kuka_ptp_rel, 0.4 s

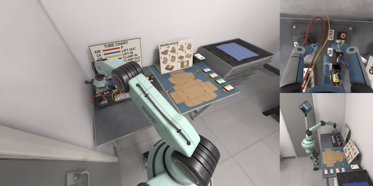R joints -23 59 55 14 55 44, 620 332 79, 4 26 -96, 89 -45 -9, 33, tips 0 -25 147, 21 12 147, -21 12 146. Torso joints 315. Base. Head -20 53. Camera 38 184 709, 56 -21 -80, -34 -94 0

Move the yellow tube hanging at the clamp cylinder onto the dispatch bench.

PTP_REL {A1 -0.07, A2 0.59, A3 5.57, A4 3.58, A5 -10.01, A6 -6.44}
GRIP(32.4)
